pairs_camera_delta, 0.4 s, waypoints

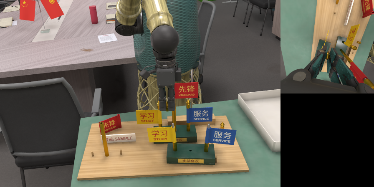R 92 37 1026, 8 87 49, 11 -49 86, 11. Base. Camera 765, -8 -87 -48

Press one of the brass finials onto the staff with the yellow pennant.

position x=+11 y=+30 z=+3 rotation rx=-0.5 ry=+0.2 rz=-0.3 grip=-11 | base forward=+0 left=+0 turn_left=+0.0
